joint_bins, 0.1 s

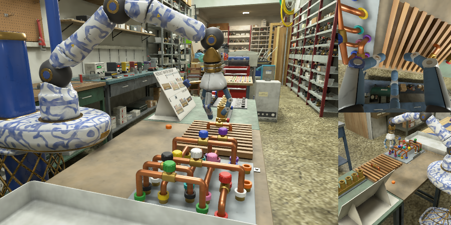R joints -7 44 1 70 8 62 -73, 635 111 131, 4 14 -99, 22 96 15, 48, tips 0 -32 147, 28 16 147, -28 16 147. Torso joints 591. Base. Camera 738 -719 338, -30 92 -24, 95 31 -1

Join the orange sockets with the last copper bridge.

122 133 131 122 128 128 130 87 128 128 128 128 128 128 128 128 128 128 128 128 128
